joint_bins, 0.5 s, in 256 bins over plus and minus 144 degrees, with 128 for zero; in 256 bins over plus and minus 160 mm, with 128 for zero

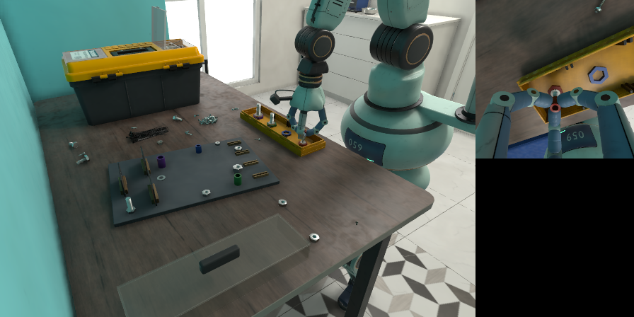R joints 10 6 144 5 19 132, 252 -47 37, 0 0 -100, -83 -56 0, 9, tips 0 -12 132, 12 6 132, -11 6 132. Torso joints 161. Base. Camera 835 505 453, -46 -71 -53, -83 55 -1

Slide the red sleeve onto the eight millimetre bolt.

128 131 128 129 125 127 0 128 128 128 128 128 128 128 128 128 128 128 128 128
